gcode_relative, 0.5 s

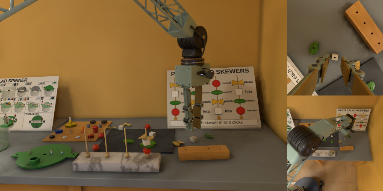R 960 265 78, -1 0 -100, -96 -26 1, 35. Base. Camera 405 -496 404, 40 89 -21, 90 -42 -6

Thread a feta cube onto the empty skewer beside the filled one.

G91 G1 X0.0 Y0.0 Z-33.8
